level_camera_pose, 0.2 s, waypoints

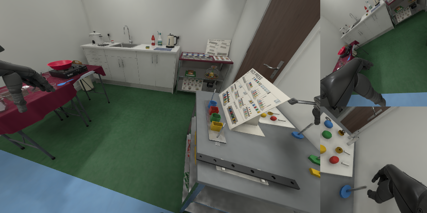R 819 392 391, 42 89 -15, 69 -21 69, 13, tips 15 27 124, 15 66 125, 6 44 74, -10 40 66, -22 39 60. L -409 203 301, 0 100 0, 10 0 -100, 96, tips 15 12 123, 21 -106 124, 4 -106 125, -13 -107 122, -28 -104 102. Base. Head -6 33. Camera 528, 1 62 78, 100 -1 0
R705598348542589485569479569013t500500500i500500500m500500500r500500500l500500500 L398551325500600500510500400096t500500500i500500500m500500500r500500500l500500500 B500500500 E500500

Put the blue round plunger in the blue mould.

R705599348542589485569479569014
